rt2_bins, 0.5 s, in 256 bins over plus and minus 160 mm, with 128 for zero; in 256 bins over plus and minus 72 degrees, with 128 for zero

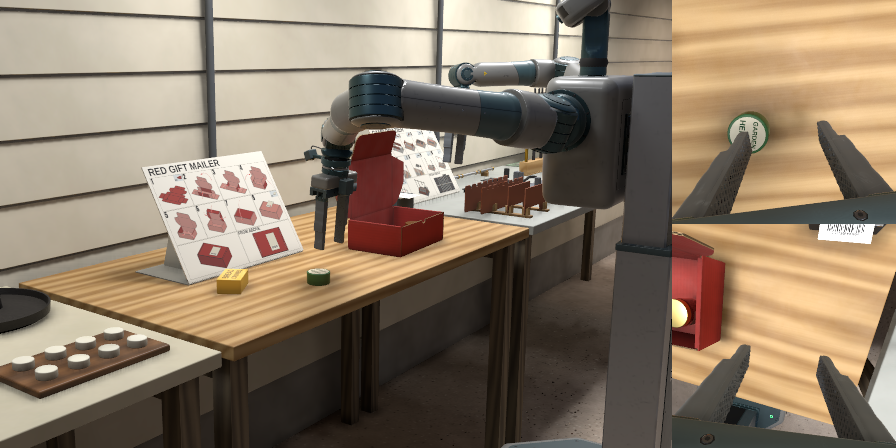R 562 -308 213, 0 17 -98, 1 -98 -17, 72. L 538 391 92, 10 -1 -100, 0 -100 1, 72. Base. Camera -547 1949 534, 55 -81 -21, -83 -57 0

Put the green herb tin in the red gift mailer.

0 128 128 128 128 128 128 112 127 148 124 128 128 128 113 128 128 128
